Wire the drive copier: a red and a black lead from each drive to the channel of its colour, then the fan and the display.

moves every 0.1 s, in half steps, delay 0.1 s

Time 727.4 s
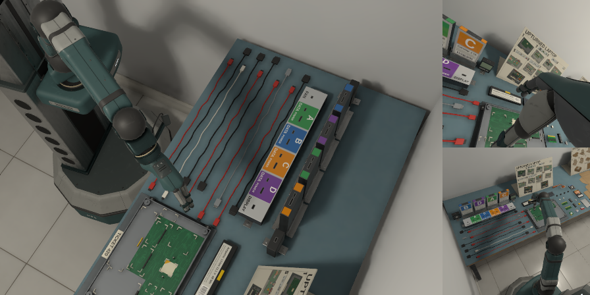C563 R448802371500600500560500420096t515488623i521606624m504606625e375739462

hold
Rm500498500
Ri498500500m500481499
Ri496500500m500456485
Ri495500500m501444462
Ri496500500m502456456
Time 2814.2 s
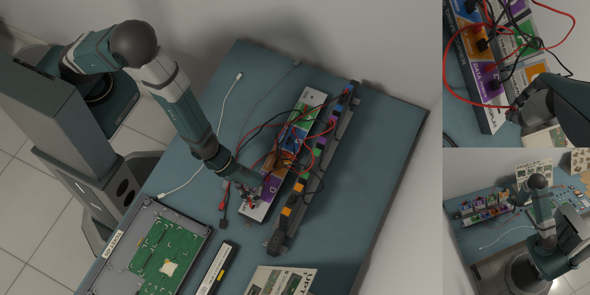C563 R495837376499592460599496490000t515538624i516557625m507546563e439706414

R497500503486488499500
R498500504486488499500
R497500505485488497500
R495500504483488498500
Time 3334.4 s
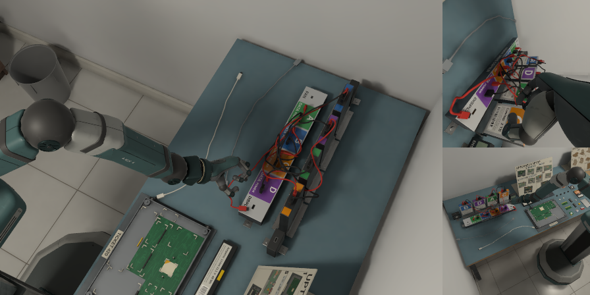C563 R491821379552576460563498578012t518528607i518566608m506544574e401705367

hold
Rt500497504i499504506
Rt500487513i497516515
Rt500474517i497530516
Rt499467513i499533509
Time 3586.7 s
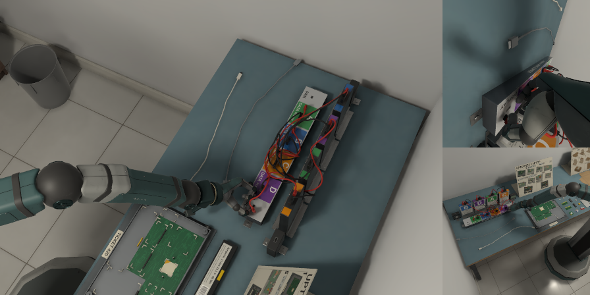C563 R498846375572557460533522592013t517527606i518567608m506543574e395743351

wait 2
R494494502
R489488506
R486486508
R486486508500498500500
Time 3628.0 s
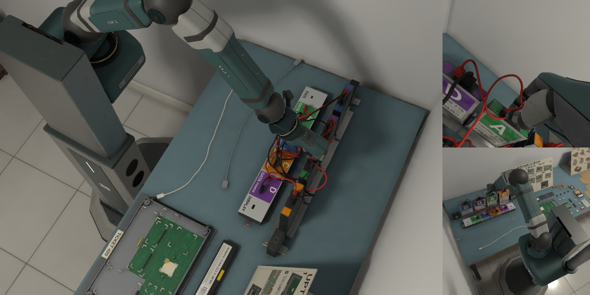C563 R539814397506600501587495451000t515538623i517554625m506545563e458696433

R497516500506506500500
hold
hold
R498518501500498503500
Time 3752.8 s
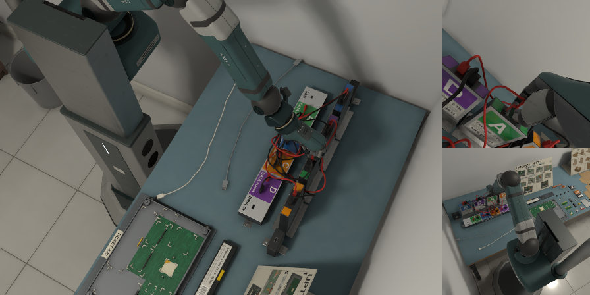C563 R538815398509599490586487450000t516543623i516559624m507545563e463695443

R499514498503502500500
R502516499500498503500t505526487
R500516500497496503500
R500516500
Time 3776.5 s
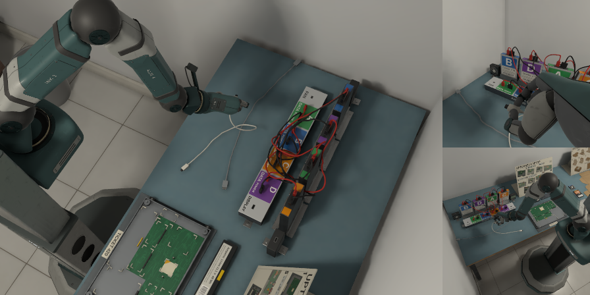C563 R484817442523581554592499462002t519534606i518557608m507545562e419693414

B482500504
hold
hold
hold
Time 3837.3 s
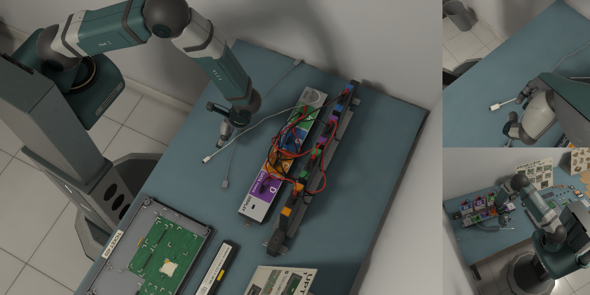C563 R473839420454572448508562578009t518530606i518565608m506544574e457706431

R494516500515474522500
R494516500516474520500
R494516500516474520500
R493516501516474520500
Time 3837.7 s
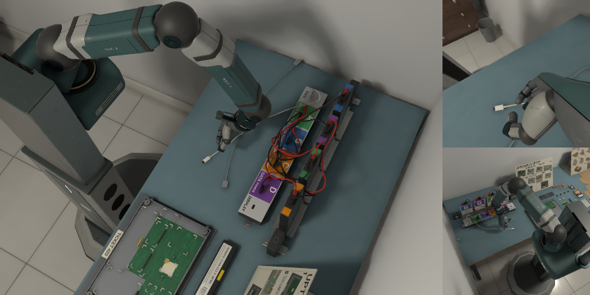C563 R472842420454571447483552584009t518530606i518565608m506544574e460715431

R493514501518476519500
R493512501519476521500
R493512501519478521500
R494512503521478519500
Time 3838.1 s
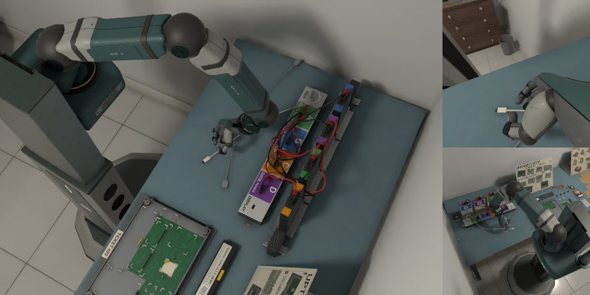C563 R470845420452571449461535585009t518530606i518565608m506544574e463724431

R493512504522478521500
R493512504522480521500
R493510504523480519500
R491508505523480519500
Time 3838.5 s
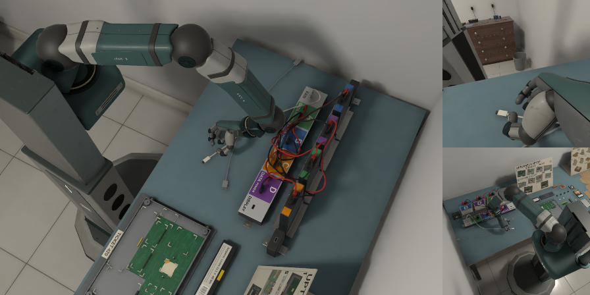C563 R469847421450572453444514582009t518530606i518565608m506544574e465734431

R491508505522484518500
R494506503514490512500
hold
hold
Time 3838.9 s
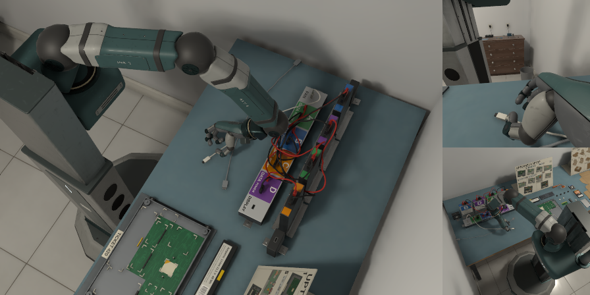C563 R467849422447573457437500578009t518530606i518565608m506544574e466739431

R500500500500500500500
R499504499
R485524490503502497500
R472542479506502492500
R471544478506502492500
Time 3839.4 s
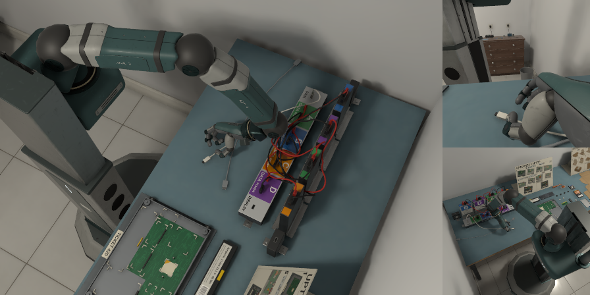C563 R465852420447574458438500578009t518530606i518565608m506544574e465741429

R478534482505502493500
R486520491
R496506498500500497500
hold
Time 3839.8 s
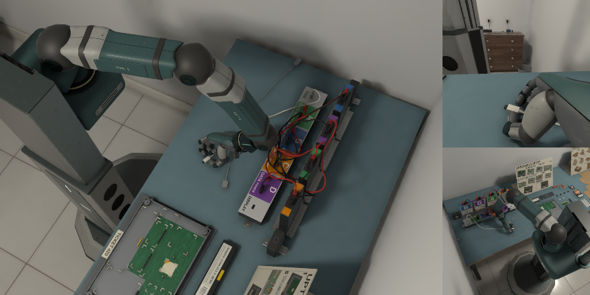C563 R461858417450578462439500579009t518530606i518564607m506544574e465742426

Rt499505500i500495500
hold
hold
Ri500496500
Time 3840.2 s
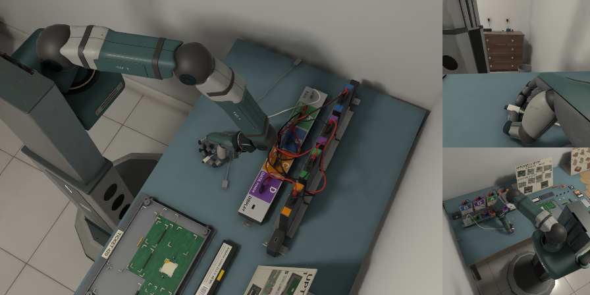C563 R461858417450578461439500579004t518533606i518561607m506544574e465742426

Ri501496500
Rt500501500i501496500
Rt500499499i500499499
Rt500504497i500495497m500500497
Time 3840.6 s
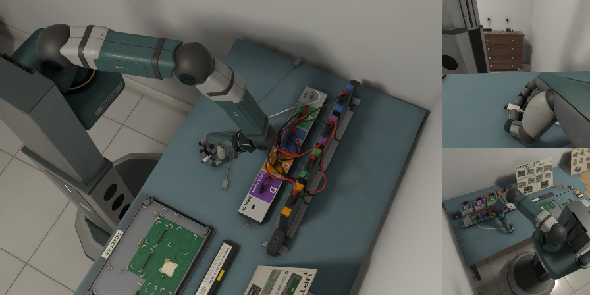C563 R461858417451578461439500579001t518534606i519558608m506544574e465742426

Rt501510495i502490495
Rt501511495i502490495m500500497
Rm500500497
Rm500500497
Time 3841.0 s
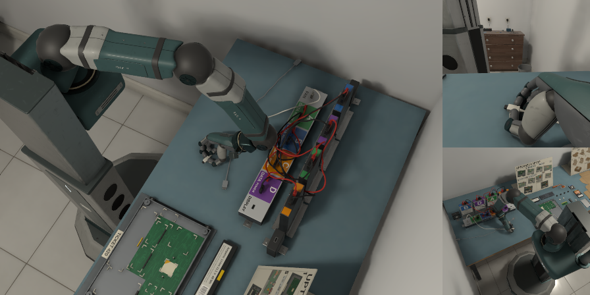C563 R461858417450578461439500579001t518535606i519557607m506544571e465742426

Ri501490495m500500497
Rm500500497
Rm500500497
Rm500500497
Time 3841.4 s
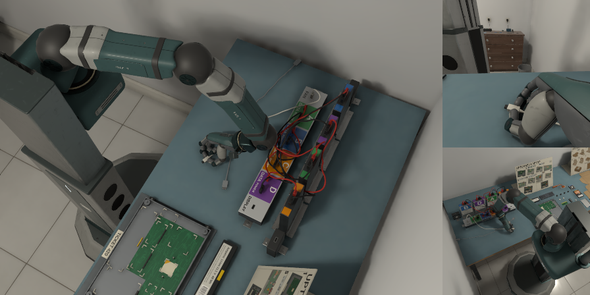C563 R461858417450578461439500579001t518534606i518557607m506544567e465742426

hold
Rm500501497
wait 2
R503494500
R504484502
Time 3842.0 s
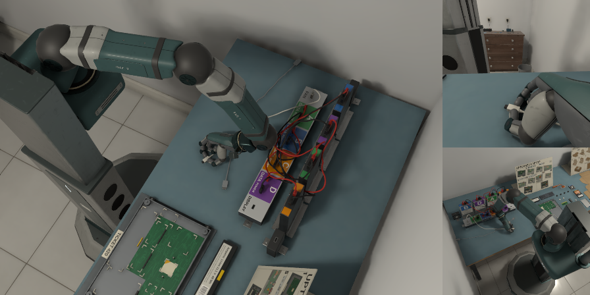C563 R461858417450578461439500579001t518534606i518557608m506545563e465742426

R503478503t500509495i502491495
R503478503t499506497i501494497
R503478503t499504498i501495498
R503478503
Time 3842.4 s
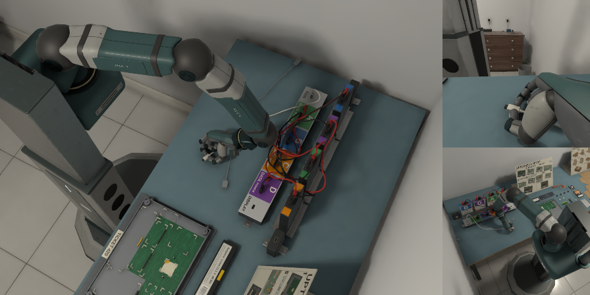C563 R462854418451578461438501579001t518534606i518557608m506545563e465737427

R501486501i501495497
hold
hold
R504490510488504492500
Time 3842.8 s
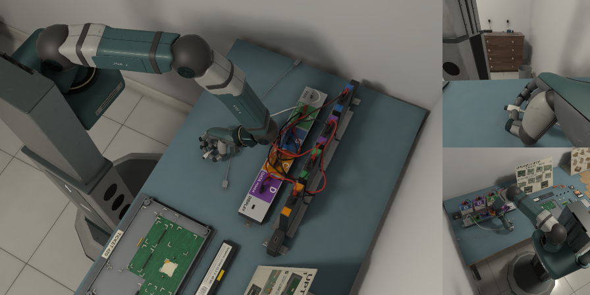C563 R462851418451578461438501579001t517534606i518557608m506545563e465736427

R505482520478510485500
R505476526475512479500
R503476527475514476500
R502474526475514476500t501505498
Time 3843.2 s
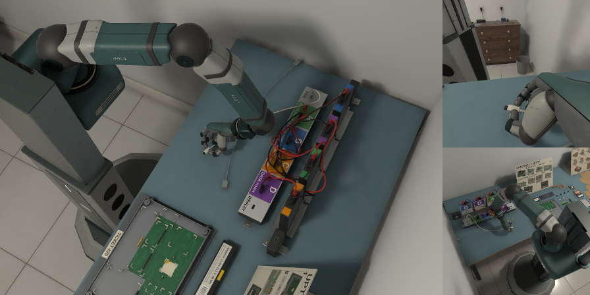C563 R464848422457576452445520581001t517534606i518557608m506545563e463724432

R502474526478516477500
R503476527481514474500
R505476528483514472500
R503476527484516471500
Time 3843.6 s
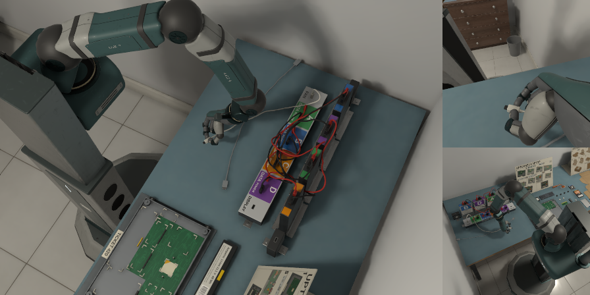C563 R465842428465575444460542581001t518534606i518557608m506545563e460711438

R503478527486516470500
R503480527488516470500
R505480528490516468500
R505482528493516469500
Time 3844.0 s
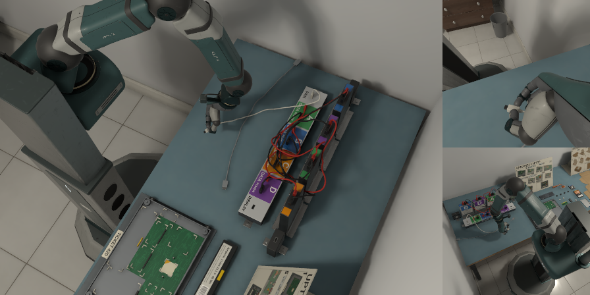C563 R466838434475576440481557580001t518534606i518557608m506545563e454699444

R503484530496518469500
R503486530497518467500
R505488528498518469500
R503490530501518469500
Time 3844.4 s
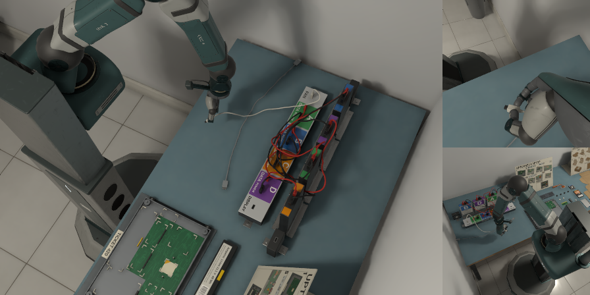C563 R467835441486579440505561579001t518534606i518557608m506545563e448691448

R503492530503516468500
R503494533505514468500
R504494534508514468500
R503494535508514468500
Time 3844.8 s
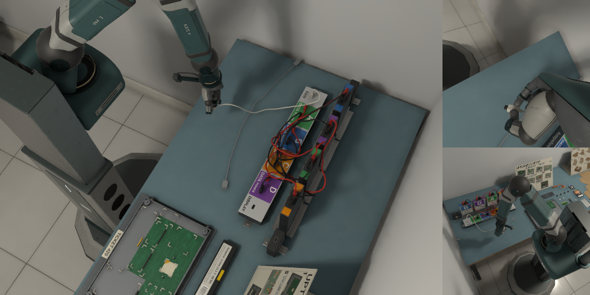C563 R468833448498582443529555578001t518534606i518557608m506545563e444687452

R503492533510512469500
R501494521506508480500
hold
R500500503
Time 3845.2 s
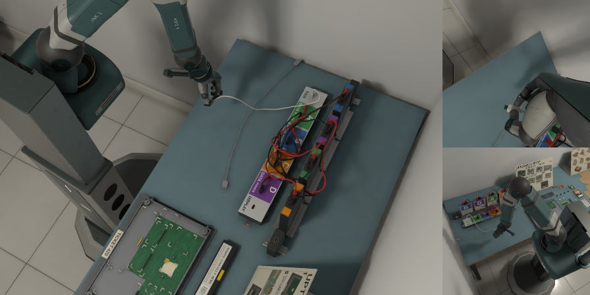C563 R469832453508585448543544579001t518534606i518557608m506545563e443686454

R500500503500498500500
R499498501
R500484500500500500500
R503470500501502499500
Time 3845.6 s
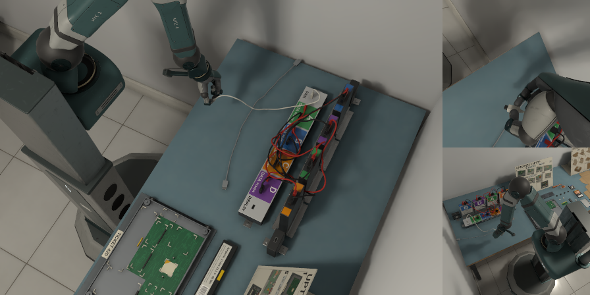C563 R469831454509585448543544579001t518534606i518557608m506545563e442685455

R508468509506512497500
R518476519512524495500
R525486524516530494500
R527496524517532492500
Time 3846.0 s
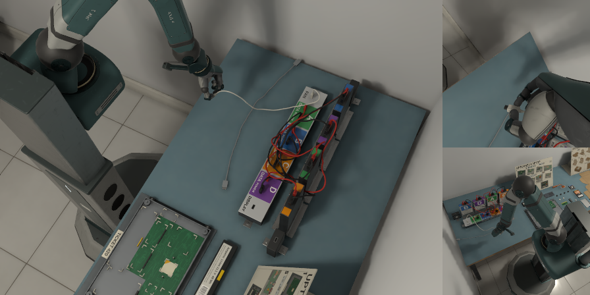C563 R472826456505587452553538575001t518534606i518557608m506545563e438682455

R526502525517532492500
R524504526519532494500
R526502528520532492500
R526502528520530492500
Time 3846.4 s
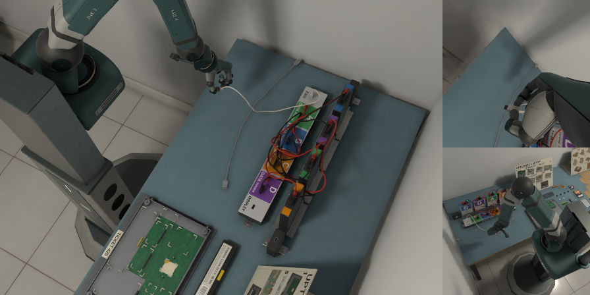C563 R477826462500593463572526564001t518534606i518557608m506545563e440683456

R526502528520530492500
R526502528521530494500
R524500529521530494500
R526500531521528494500
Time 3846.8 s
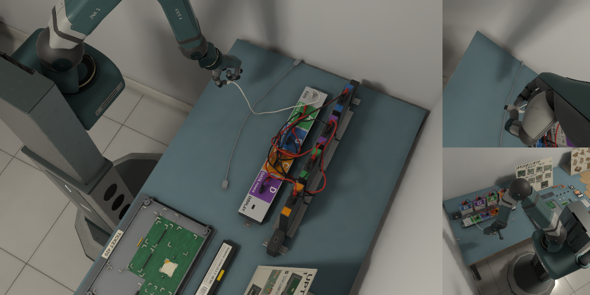C563 R483827468497597478586514549001t518534606i518557608m506545563e441685458

R526498531523528495500
R524498529524528494500
R524498529524528494500
R527496529526528495500t500505498
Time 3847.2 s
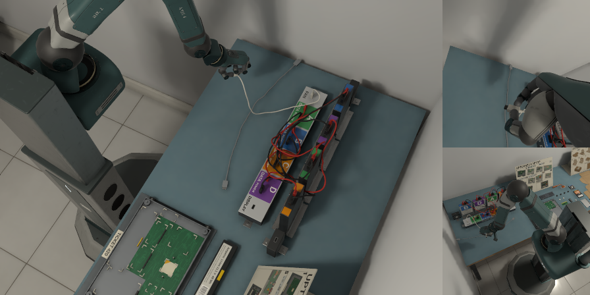C563 R488827475499600495595503531001t518534606i518557608m506545563e443688460

R527496529526528495500t500504498
R524496529526526495500t500505498
R524494529526526495500t500506497i501493496
R523494528527526497500t500504498i501495497
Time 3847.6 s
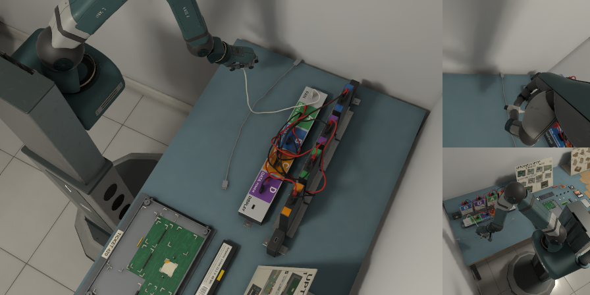C563 R494826482502599514599496511001t518534606i518557608m506545563e444690462

R523494528527524497500
R523492528527524497500t500505498i501494497
R523490528528524498500t500504498i501495497
R523490528528524498500
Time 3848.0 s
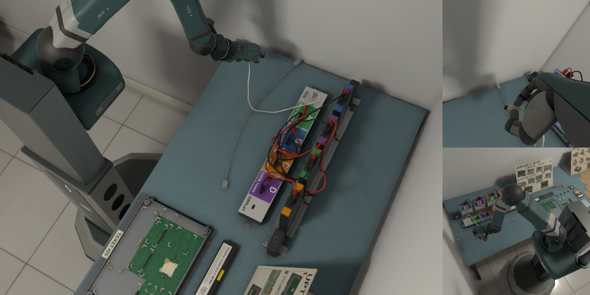C563 R499824489509594533599494492001t518534606i518557608m506545563e445692465

R522492526530522497500
R523490525530522497500t500505498
R523488525531522498500t500506498i501493496
R519490523530520500500t500504498i501495497
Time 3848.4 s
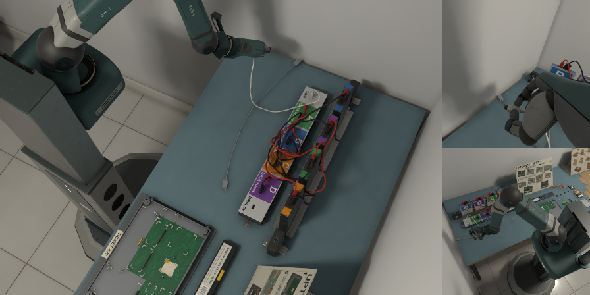C563 R505821495517585550596496474001t518534606i518557608m506545563e447694467

R512494516518512499500
hold
hold
hold
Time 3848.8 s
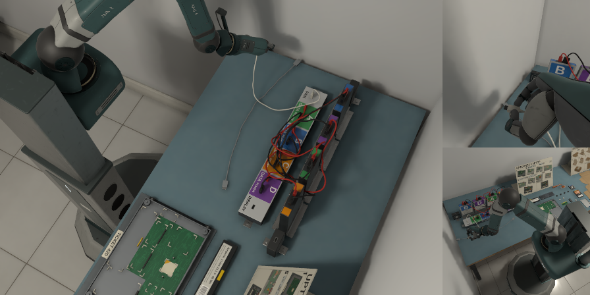C563 R507820498521579558594499466002t517534606i518557608m506545563e447696468

B497500501
B488500504
B474500506
B461500505
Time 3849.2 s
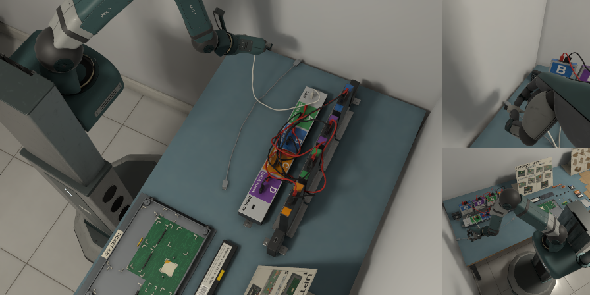C563 R503820498519579558595499469002t517534606i518557608m506545563e443696465

B450500504
B443501508
B438501510
B437501513
